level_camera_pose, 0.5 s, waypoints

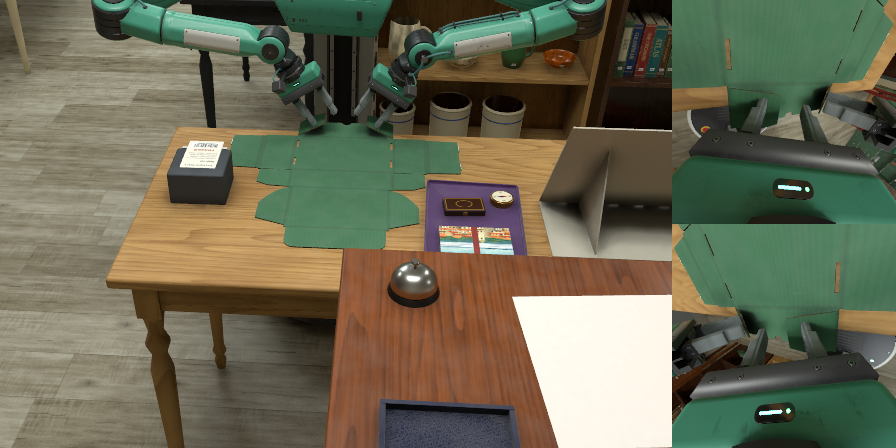R -29 902 1711, 54 84 -4, -84 54 6, 50. L 83 902 1703, -55 84 3, -84 -55 5, 50. Base. Camera 954, 0 58 81, 100 0 0
R493725678554584496416554506050 L521725676445584503416445505050 B500500500

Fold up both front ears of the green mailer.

R493729678557582496418557505050 L520728676443582503418442505050
